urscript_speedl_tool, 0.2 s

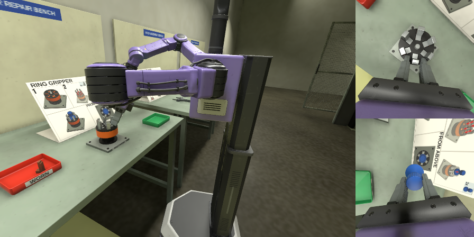R -319 224 981, -41 91 -3, -91 -41 11, 37. L -274 318 710, -41 91 -3, -9 0 100, 26. Base. Camera 432, 2 38 93, 100 -6 0

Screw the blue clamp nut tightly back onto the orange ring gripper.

speedl(in_tool([0.000, 0.000, 0.000, 0.00, 0.00, 0.00]), a=5) # right
rq_move(181) # right
speedl(in_tool([0.005, -0.003, -0.022, 0.00, 0.00, 0.00]), a=5) # left
rq_move(183) # left
set_base([0.000, 0.000, 0.00])
